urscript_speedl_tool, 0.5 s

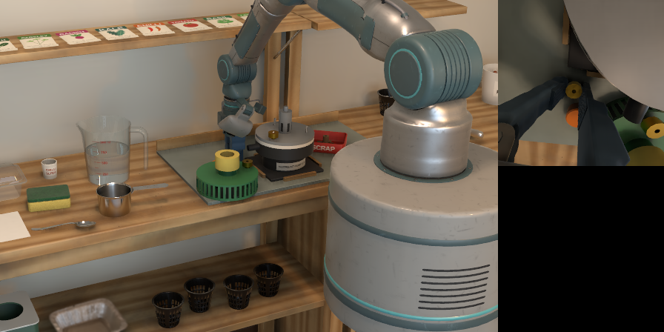R -20 845 1927, 0 100 0, 30 0 -95, 24. Base. Camera 867, 1 41 91, 100 -2 0

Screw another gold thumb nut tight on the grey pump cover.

speedl(in_tool([0.001, -0.001, -0.021, 0.00, 0.00, 0.00]), a=5)
rq_move(205)
set_base([0.000, 0.000, 0.000])
